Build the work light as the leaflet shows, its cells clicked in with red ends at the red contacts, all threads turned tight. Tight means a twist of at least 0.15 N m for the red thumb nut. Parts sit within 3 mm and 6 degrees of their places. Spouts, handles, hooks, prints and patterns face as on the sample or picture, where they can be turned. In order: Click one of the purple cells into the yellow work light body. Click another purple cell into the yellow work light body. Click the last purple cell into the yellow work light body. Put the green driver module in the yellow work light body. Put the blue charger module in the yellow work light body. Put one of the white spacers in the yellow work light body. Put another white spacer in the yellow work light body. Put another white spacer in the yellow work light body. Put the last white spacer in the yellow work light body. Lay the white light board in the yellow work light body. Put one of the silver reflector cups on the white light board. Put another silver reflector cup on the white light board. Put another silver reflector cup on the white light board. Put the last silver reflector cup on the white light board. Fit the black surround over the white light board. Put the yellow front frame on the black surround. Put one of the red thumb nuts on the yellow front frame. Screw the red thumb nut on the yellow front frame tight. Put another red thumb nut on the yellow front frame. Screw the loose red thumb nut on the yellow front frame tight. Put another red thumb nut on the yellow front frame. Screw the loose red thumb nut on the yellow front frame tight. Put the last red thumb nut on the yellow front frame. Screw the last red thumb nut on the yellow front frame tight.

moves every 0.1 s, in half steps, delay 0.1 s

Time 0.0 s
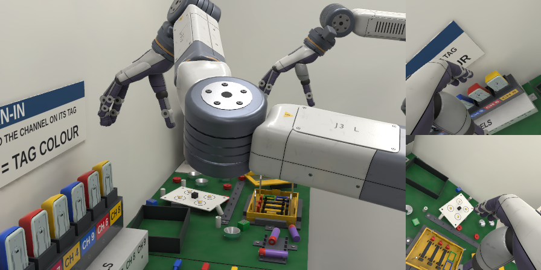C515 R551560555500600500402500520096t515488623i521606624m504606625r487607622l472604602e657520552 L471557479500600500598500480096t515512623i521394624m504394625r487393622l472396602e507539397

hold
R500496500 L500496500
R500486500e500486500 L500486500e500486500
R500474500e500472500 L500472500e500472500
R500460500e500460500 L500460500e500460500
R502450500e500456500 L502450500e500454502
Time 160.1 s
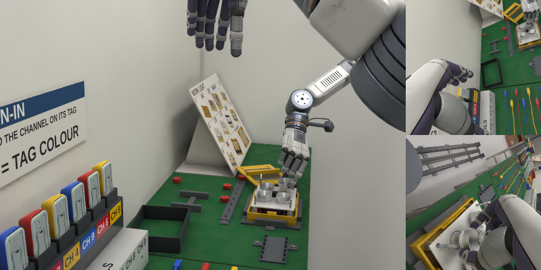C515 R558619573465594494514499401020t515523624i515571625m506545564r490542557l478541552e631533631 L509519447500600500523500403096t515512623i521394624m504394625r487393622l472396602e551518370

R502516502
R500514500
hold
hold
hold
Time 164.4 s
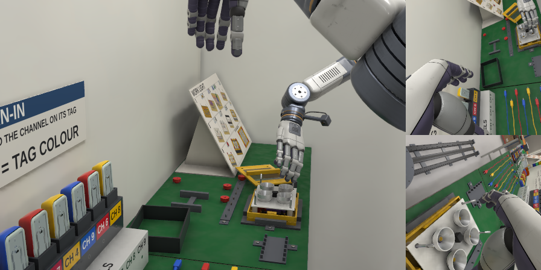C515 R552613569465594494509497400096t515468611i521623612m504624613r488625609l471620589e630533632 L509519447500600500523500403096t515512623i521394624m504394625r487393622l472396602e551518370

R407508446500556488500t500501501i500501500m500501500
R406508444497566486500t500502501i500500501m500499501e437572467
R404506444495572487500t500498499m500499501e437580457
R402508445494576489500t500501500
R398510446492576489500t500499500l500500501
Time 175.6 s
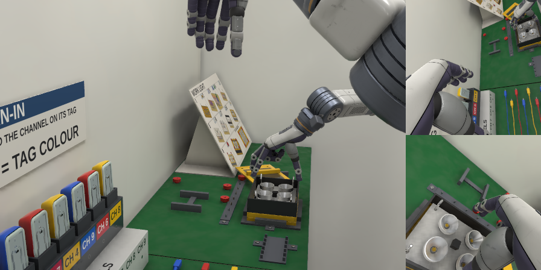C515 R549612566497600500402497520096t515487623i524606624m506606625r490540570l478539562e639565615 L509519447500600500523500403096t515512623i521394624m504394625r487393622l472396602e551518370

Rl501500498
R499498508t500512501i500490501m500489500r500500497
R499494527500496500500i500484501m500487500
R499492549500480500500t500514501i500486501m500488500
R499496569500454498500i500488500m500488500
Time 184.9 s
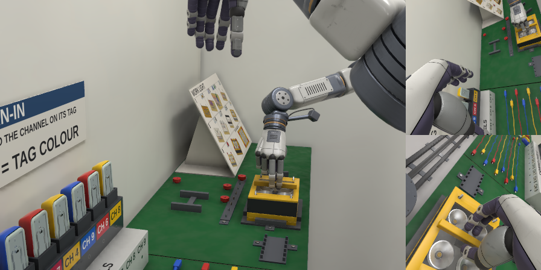C515 R549617565500600499479499402022t515528624i524564626m507564626r490540560l479539554e622552625 L509519447500600500523500403096t515512623i521394624m504394625r487393622l472396602e551518370

Rr500500502l500500502
Ri500499500r500500502
Rr500500502
Rr500500502l501500502
R500496500t500491500i500507500m500507500r500500502
R500478500t500490500
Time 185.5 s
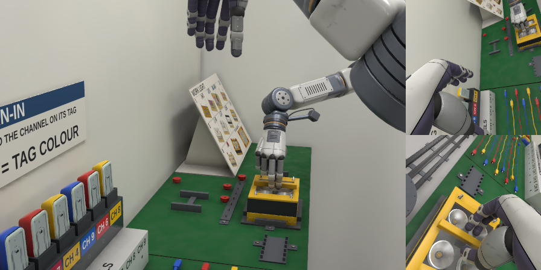C515 R549617565500600499479499402023t515526624i523564625m506565625r490540565l479539558e622552625 L509519447500600500523500403096t515512623i521394624m504394625r487393622l472396602e551518370

R497456505t500495500l500500501
R482444524t500501500
R466450545t500503500
R448480571t500503500
R438512585
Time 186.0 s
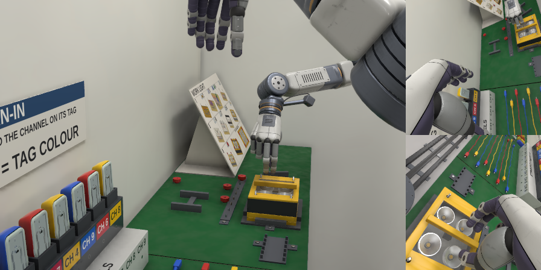C515 R544607571500600499479499402036t515521624i523571625m506571626r490540566l479539559e621548627 L509519447500600500523500403096t515512623i521394624m504394625r487393622l472396602e551518370

R434532592
R432534594502500500500
R432534594
R434534592
R438540585
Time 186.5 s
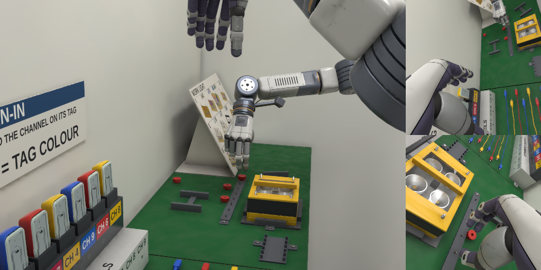C515 R527614594500600499479499402035t515522624i523571625m506571626r490540566l479539559e610553623 L509519447500600500523500403096t515512623i521394624m504394625r487393622l472396602e551518370

R446546573
R468548545
R487542519
R499528504
hold
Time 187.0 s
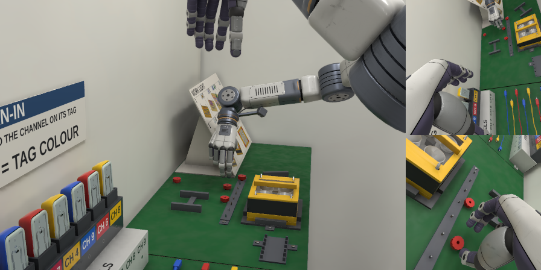C515 R518624607500600499479499402035t515522624i523571625m506571626r490540566l479539559e596557616 L508519447500600500523500403096t515512623i521394624m504394625r487393622l472396602e551518370

hold
hold
R500514498
R502526498502498500500
R502534498
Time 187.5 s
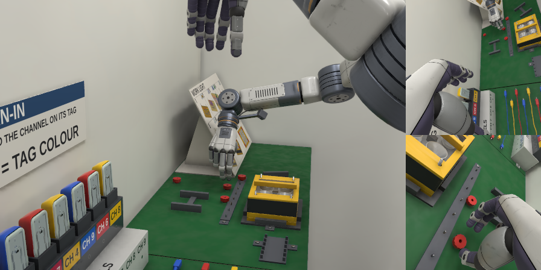C515 R518627607500600500479500402035t515522624i523571625m506571626r490540566l479539559e596558615 L509519447500600500523500403096t515512623i521394624m504394625r487393622l472396602e551518370

R500532500
R500530500
R500524500
R500514500
R500506500
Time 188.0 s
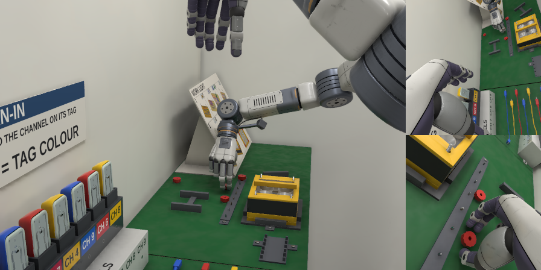C515 R519634607500600500480500402035t515522624i523571625m506571626r490540566l479539559e594561613 L509519447500600500523500403096t515512623i521394624m504394625r487393622l472396602e551518370

hold
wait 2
Rt500504500i500495500m500495500
hold
Rt500504500i500495500m500495500
Rt500504500i500495500m500494500
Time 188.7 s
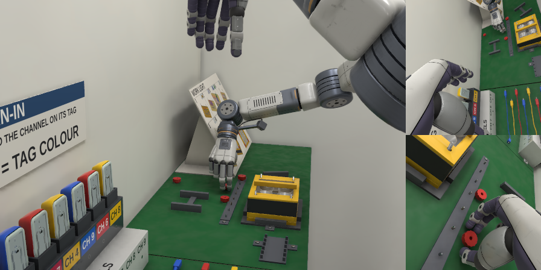C515 R519634606500600500480500402028t515525624i523568625m506568626r490540566l479539559e594561612 L509519447500600500523500403096t515512623i521394624m504394625r487393622l472396602e551518370

Ri500495500m500495500
Rt500504500i500495500m500494500
Rt500501500i500495500m500494500
Ri500499500m500499499
Rt500506499i500498499m500498498r500501499l500500499
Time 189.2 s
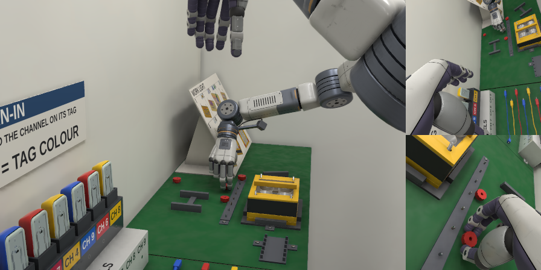C515 R519634606500600500480500402019t515527625i524561626m506561626r490540566l479539559e594561612 L509519447500600500523500403096t515512623i521394624m504394625r487393622l472396602e551518370

Rt501511498i500497499m500497498r500500497l501500497
R500500500
Ri499495499m500495499r500500497l501501497
Rm500494498r500500497l501500497
Rr500500497l500500498
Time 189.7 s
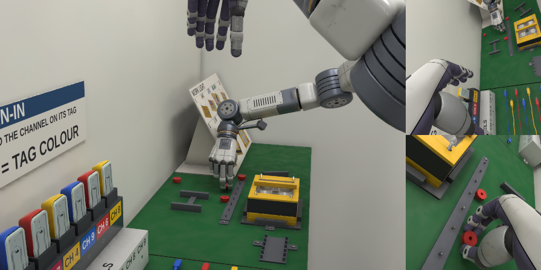C515 R519634607500600500480500402017t515529625i524561626m506561626r490540563l479539556e594561612 L509519447500600500523500403096t515512623i521394624m504394625r487393622l472396602e551518370

Ri499495498m500495498r500500497l500500498
R500496500
R500480500r500501497l500501498e506488511
R500460500e512480520
R500432498
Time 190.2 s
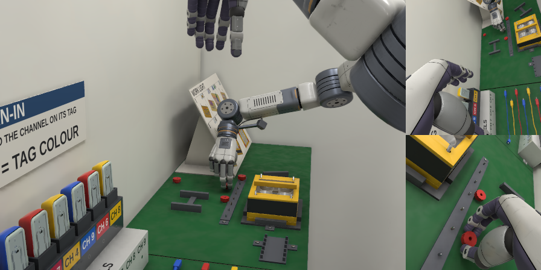C515 R519633606500600500480500402017t515529625i524561625m507561626r490540559l479540553e594560613 L509519447500600500523500403096t515512623i521394624m504394625r487393622l472396602e551518370

R502416491500494500500r499501499l500501499
R509416470500474500500
R516434444500452500500
R522456421500436500500r500501499l500501499
R524474412500430498500
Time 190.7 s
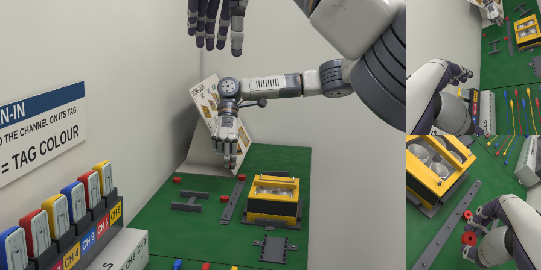C515 R520615601499600501496501400017t515529625i524561625m507561626r490541557l478541551e596554618 L509519447500600500523500403096t515512623i521394624m504394625r487393622l472396602e551518370

R524482408498428498500
R526484408498428498500
R526482408500428498500e457502475
R526482408500428498500
R524482408500430500500e450494473
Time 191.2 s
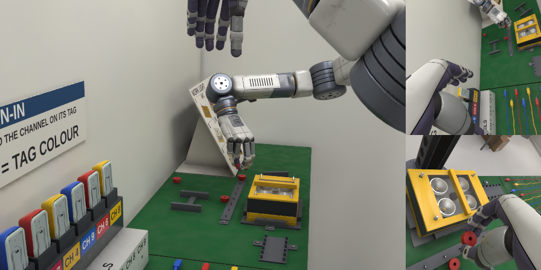C515 R527609578500600500555501417017t515529625i524561625m507561626r490542556l478542551e588555613 L509519447500600500523500403096t515512623i521394624m504394625r487393622l472396602e551518370

R524484410500432500500e447480475
R526484412500440498500e443468478
R525488416498450498500e447468477
R517500440498472498500e466484482
R510510464
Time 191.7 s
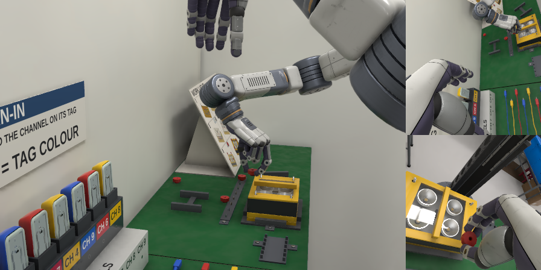C515 R533605556500600500591501458017t515529625i524561625m507561626r490542556l478542551e575551607 L509519447500600500523500403096t515512623i521394624m504394625r487393622l472396602e551518370

R505512485
R501506496500500500500
hold
hold
hold
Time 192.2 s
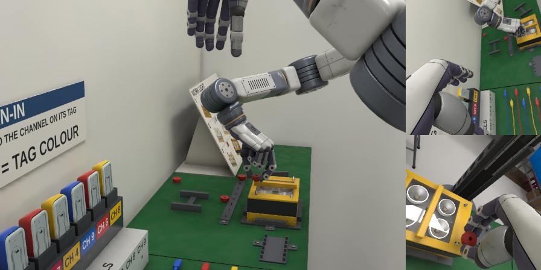C515 R534607551500600500593500463017t515529625i524561625m507561626r490542556l478542551e573551605 L509519447500600500523500403096t515512623i521394624m504394625r487393622l472396602e551518370

R500512502
R500524502
R500528500
R500524500
R500522500
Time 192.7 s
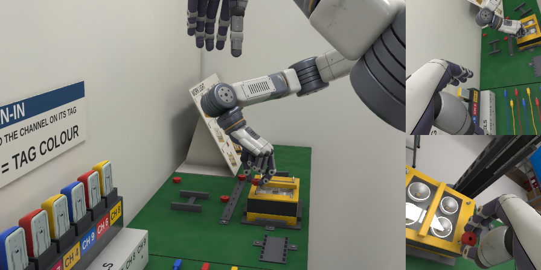C515 R534611551500600500593500462017t515529625i524561625m507561626r490542556l478542551e573552604 L509519447500600500523500403096t515512623i521394624m504394625r487393622l472396602e551518370

R500520500
R500518498
R500516500
R500510500
hold
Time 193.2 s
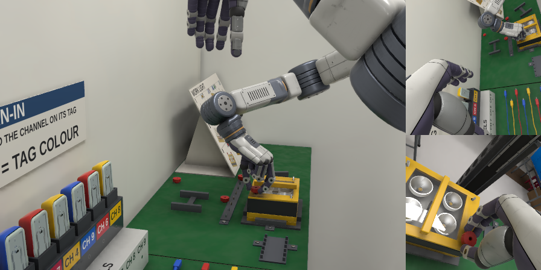C515 R534615551500600500593500463017t515529625i524561625m506560626r490542556l478542551e573554603 L509519447500600500523500403096t515512623i521394624m504394625r487393622l472396602e551518370

Rt501510497m500496499r500501500
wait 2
Rt500505499i500498499m500498499
Rt500500501i500499500m500500499r500499500
Rt500498500i500502500m500502500
Rt500496500i500504500m500504500
Rt500492499i500511500m500512500r500499502l500499501
Ri500509500l501497503
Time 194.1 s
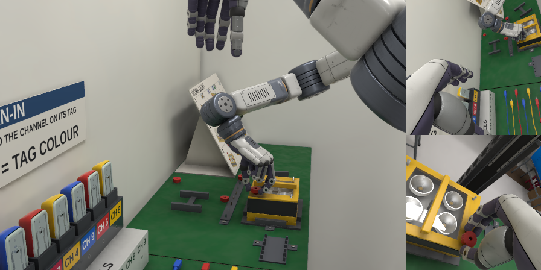C515 R534616551500600500593500463022t515526625i524563625m507562626r490542556l478542551e573554603 L509519447500600500523500403096t515512623i521394624m504394625r487393622l472396602e551518370

Rt500498500m500506500r500499506l500499504
Rl500499503
Rl501499506
Rr500500502
Rr500500502
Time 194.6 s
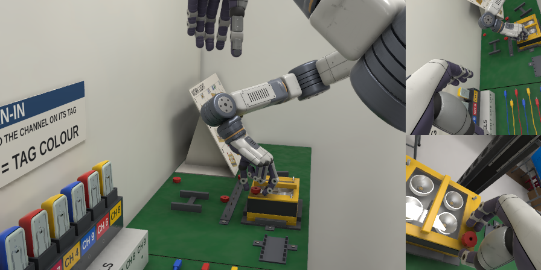C515 R534616551500600500593500463036t516521625i524572625m507572625r490540562l478539556e573554603 L509519447500600500523500403096t515512623i521394624m504394625r487393622l472396602e551518370

Rr500500502
Rr500500502
Rr500500502
R504500499
R509500496
R513502494
R511502496
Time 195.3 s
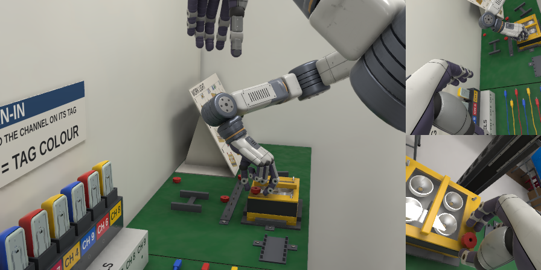C515 R535616551500600500593500462035t516522625i524572625m507572625r490540566l479539559e574554604 L509519447500600500523500403096t515512623i521394624m504394625r487393622l472396602e551518370

R512500500
R513500502
R515502503t500504499
R515502503t501506499
R517502503t501508499
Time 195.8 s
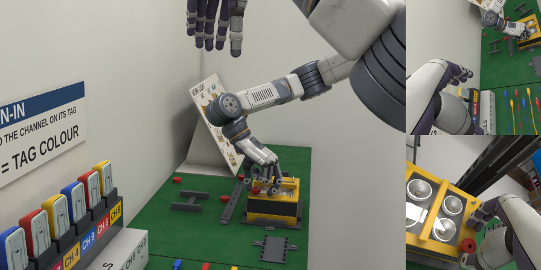C515 R537616551499600500593501463041t514516625i524572625m507572625r490540566l479539559e575555605 L508519447500600500523500403096t515512623i521394624m504394625r487393622l472396602e551518370

R516500501t501510499
R516500499t500512499
R515500495t499513499
R515500491t498513498
R512500488t496511498
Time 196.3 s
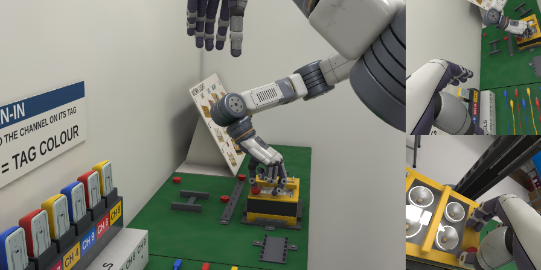C515 R541616552500600500593501462038t518519625i524572625m507572625r490540566l479539559e578555607 L509519447500600500523500403096t515512623i521394624m504394625r487393622l472396602e551518370

R512500486
R508500486t494504499
R504500487t494500500
R499502486t495497500
R499502486t497494501
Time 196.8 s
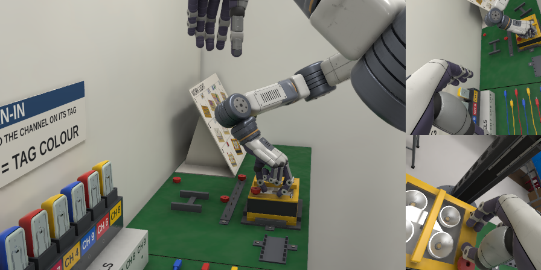C515 R543616549500600500593500462026t515531623i524572625m507572625r490540566l479539559e578555607 L509519447500600500523500403096t515512623i521394624m504394625r487393622l472396602e551518370

R498502488t498493501
R494500491t499492501
R490500492t499491501
R488500492t500492501
R487500494t500491501
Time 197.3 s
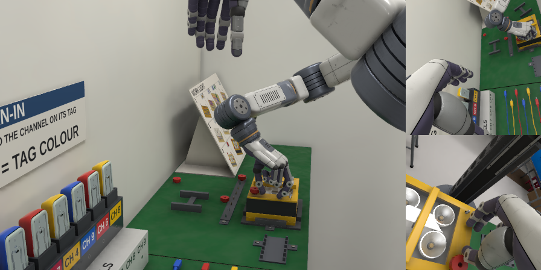C515 R543616546500600500593500462030t513527623i524572625m507572625r490540566l479539559e577556605 L509519447500600500523500403096t515512623i521394624m504394625r487393622l472396602e551518370

R486502501t501491501
R484502503t501491502
R483502507t502490502
R483502509t503490502
R486502513t504492501
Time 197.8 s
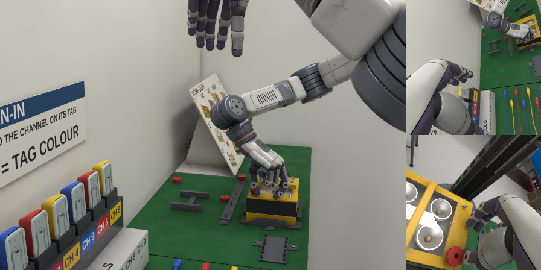C515 R540616545500600500593500463034t512523624i524572625m507572625r490540566l479539559e575556603 L509519446500600500523500403096t515512623i521394624m504394625r487393622l472396602e551518370

R490500514t505493500
R493500516t506496500
R497500517t507499500
R501500518t507502500
R503500518t507504500
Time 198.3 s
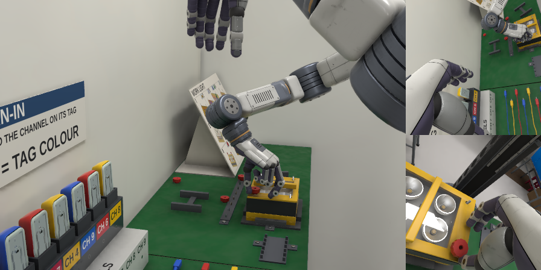C515 R537616548500600500593500463043t512514625i524572625m507572625r490540566l479539559e574556603 L509519447500600500523500403096t515512623i521394624m504394625r487393622l472396602e551518370

R505500515t506506500
R508500513t505508500
R512500510t504509499
R516500507t503511499
R517500505t501512499
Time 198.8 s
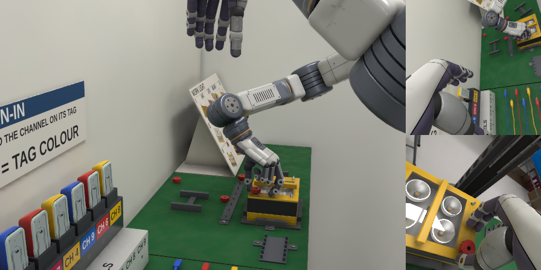C515 R538616551499600500593501463043t518514625i524572625m507572625r490540566l479539559e576555605 L508519447500600500523500403096t515512623i521394624m504394625r487393622l472396602e551518370

R516500499t499513498
R515500495t498512498
R513500494t496510498
R513500492t495508499
R510500490t494505499
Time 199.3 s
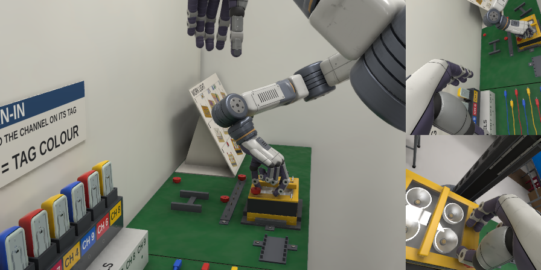C515 R542616551500600500593500462033t521524624i524572625m507572625r490540566l479539559e578555607 L509519447500600500523500403096t515512623i521394624m504394625r487393622l472396602e551518370

R508500488t493501500e496496501
R504500487t494498500
R501500486t494496501
R497500486t495495501
R496500489t496493501
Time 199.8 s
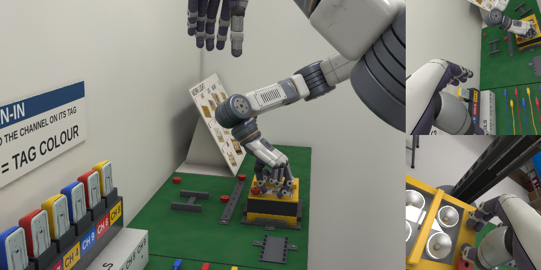C515 R543616549500600500593500462027t516530623i524572625m507572625r490540566l479539559e578555607 L509519447500600500523500403096t515512623i521394624m504394625r487393622l472396602e551518370

R492500489t497492501
R490500490t498492501
R488502492t498492501
R485502497t499492501
R484502501t500492501
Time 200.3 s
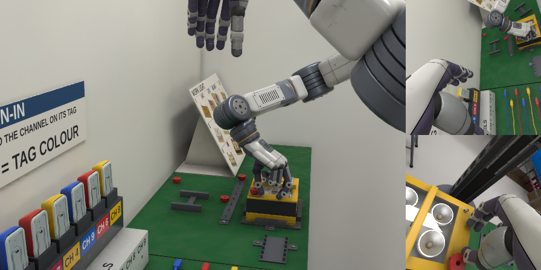C515 R542616546500600500593500463032t513525624i524572625m507572625r490540566l479539559e576556605 L509519447500600500523500403096t515512623i521394624m504394625r487393622l472396602e551518370

R484500503t501491501
R485500507t503491501
R486500511t503491500
R488500512t504493500
R490500514t505495500
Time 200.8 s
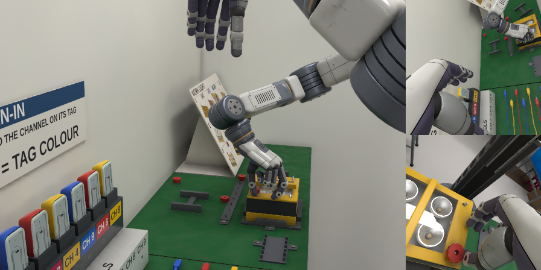C515 R539616546500600500593500463036t511521624i524572625m507572625r490540566l479539559e574556603 L509519447500600500523500403096t515512623i521394624m504394625r487393622l472396602e551518370

R495502515t506497501
R497502517t507499501
R501500518t507501501
R503500518t507504500
R507502515t507506500
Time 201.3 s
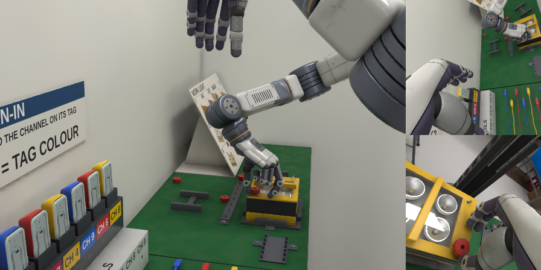C515 R537616549499600500593500463043t513514625i524572625m507572625r490540566l479539559e574555604 L509519447500600500523500403096t515512623i521394624m504394625r487393622l472396602e551518370

R510502510t505507500
R514502510t504509499
R516500507t503511499
R517500503t502512499
R518500499t500513498
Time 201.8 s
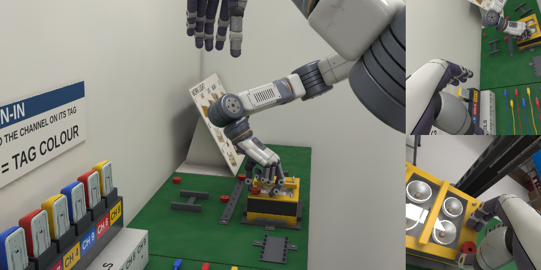C515 R539616551499600500593501462042t519515625i524572625m507572625r490540566l479539559e576555606 L508519447500600500523500403096t515512623i521394624m504394625r487393622l472396602e551518370

R518502497t498513498
R515500495t496510498
R511500492t495507499
R510500488t494504499
R508500486t493501500
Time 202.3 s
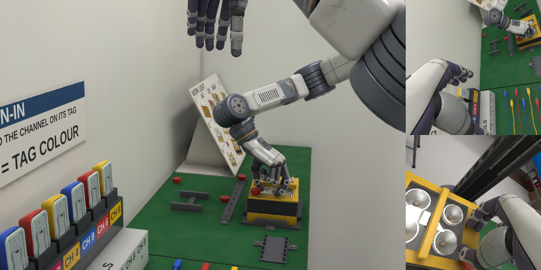C515 R542617551500600500593500462029t520528623i524572625m507572625r490540566l479539559e578555607 L509519447500600500523500403096t515512623i521394624m504394625r487393622l472396602e551518370

R506500487t493498500
R502500487t494496501
R497502486t495494501
R495502487t496493501
R492502489t497492501
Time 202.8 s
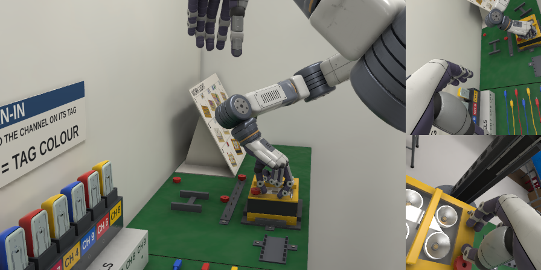C515 R543616548500600500593500462028t515529623i524572625m507572625r490540566l479539559e578556606 L509519447500600500523500403096t515512623i521394624m504394625r487393622l472396602e551518370

R490502492t498491501
R489500494t499492501
R487500496t499491501
R486502501t500491501
R485502505t501491501
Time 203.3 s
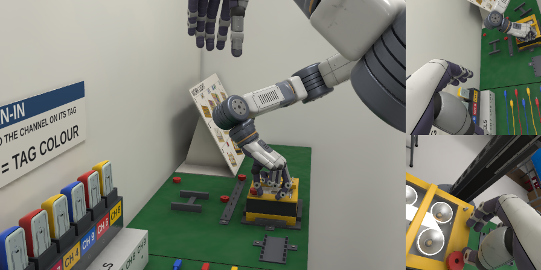C515 R542616545500600500593500463032t512525624i524572625m507572625r490540566l479539559e576556604 L509519447500600500523500403096t515512623i521394624m504394625r487393622l472396602e551518370

R485502509t503491501
R486500511
R488500512t504493501
R490500514t505494501
R493502518t506496501
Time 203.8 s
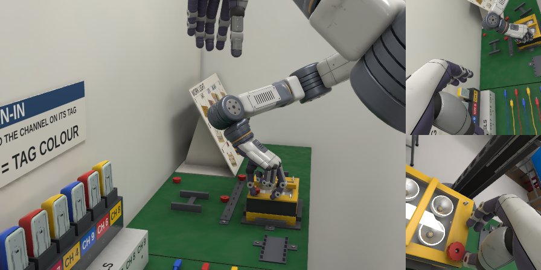C515 R538617546500600500593500463038t511519624i524572625m507572625r490540566l479539559e574556603 L509519446500600500523500403096t515512623i521394624m504394625r487393622l472396602e551518370

R495502517t507499501
Rt507502500
R501500508t507504500
Rt507505500
Rt507506499
